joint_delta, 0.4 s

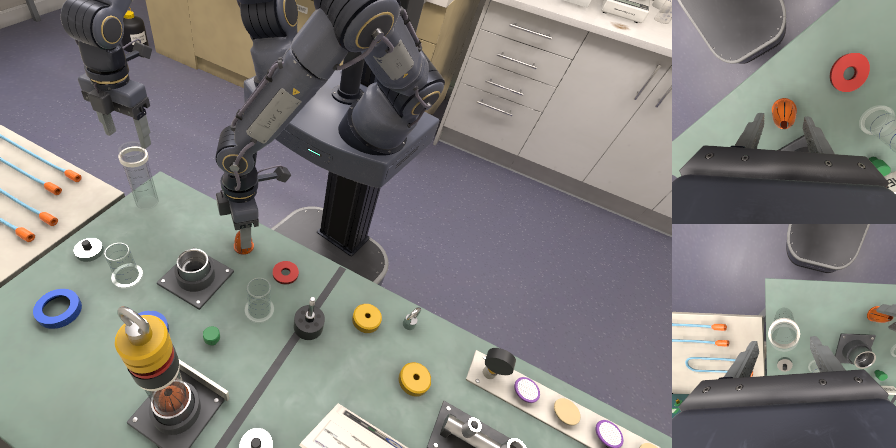R joints -17 35 -14 94 -15 54 -2, 494 -180 195, 0 0 -100, -29 96 0, 74. L joints -14 53 1 106 -38 33 17, 433 79 54, 0 0 -100, 53 85 0, 56. Torso joints 572. Camera 824 531 762, -58 -34 -74, -61 78 12

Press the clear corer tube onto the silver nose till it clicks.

R500500500501500500500500 L500514494496494486504500
